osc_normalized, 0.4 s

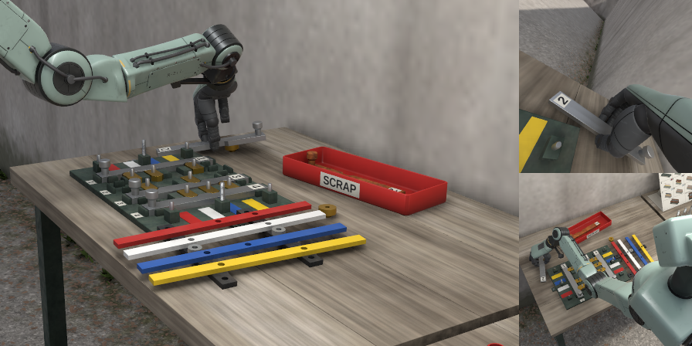R 769 99 16, 12 -1 -99, 41 91 5, 23, tips 19 34 148, 31 77 150, 8 77 149, -13 48 76. Base. Camera -262 -1365 501, 59 75 -30, 78 -62 1

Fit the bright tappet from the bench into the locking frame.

[0.003, -0.005, 0.063, 0.000, 0.000, 0.000, 0.84, -0.001, 0.006, 0.004, -0.001, -0.007, -0.001, -0.001, -0.008, 0.004, 0.000, 0.009, -0.028, 0.000, 0.000, 0.000]
